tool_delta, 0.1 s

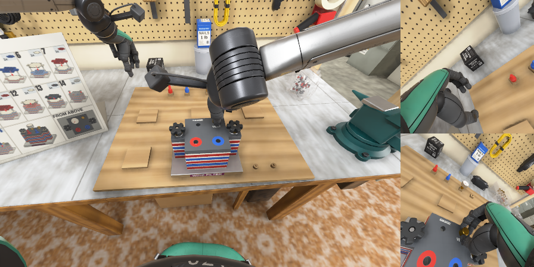R 41 262 284, 2 99 11, 11 -11 99, 7, tips 14 35 123, 25 59 126, 5 55 123, -10 40 61, -21 40 55. L -237 245 523, -1 100 0, 7 0 -100, 46, tips 15 -17 124, 24 -77 125, 6 -77 125, -10 -40 66, -21 -39 59. Base. Head 3 44. Camera 394, 0 75 67, 100 0 0

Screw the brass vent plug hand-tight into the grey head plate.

R500500503500493558493t505524490i496484494m500491496r500500497l500500498 L500499501500500500499t500500500i500499500m500500500l500500500 B500500500 E500499
